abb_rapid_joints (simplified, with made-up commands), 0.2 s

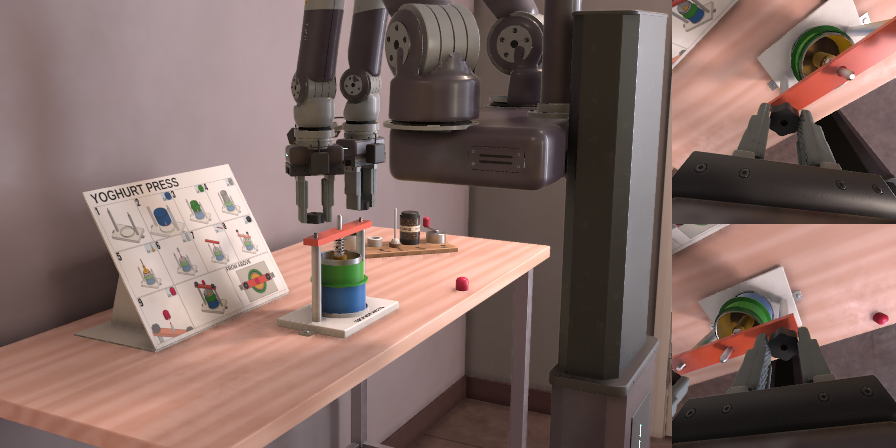R joints -3 28 32 111 -2 9 -165, 368 -174 209, 0 0 -100, -17 -98 0, 33. L joints -33 37 24 101 0 18 167, 371 -11 210, 0 0 -100, -72 -69 0, 33. Torso joints 942. Base. Camera -441 1308 506, 49 -85 -20, -86 -50 0
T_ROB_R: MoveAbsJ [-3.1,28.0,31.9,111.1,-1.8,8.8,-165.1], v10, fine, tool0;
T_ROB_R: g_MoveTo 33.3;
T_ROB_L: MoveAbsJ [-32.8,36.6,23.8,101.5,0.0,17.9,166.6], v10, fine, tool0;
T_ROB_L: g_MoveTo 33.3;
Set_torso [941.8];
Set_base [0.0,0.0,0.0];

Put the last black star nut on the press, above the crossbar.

T_ROB_R: MoveAbsJ [-3.1,28.1,31.9,111.0,-1.8,8.7,-165.1], v10, fine, tool0;
T_ROB_R: g_MoveTo 23.4;
T_ROB_L: MoveAbsJ [-32.8,36.7,23.8,101.4,0.0,17.9,166.7], v10, fine, tool0;
T_ROB_L: g_MoveTo 0.1;
Set_base [0.1,-0.1,0.0];
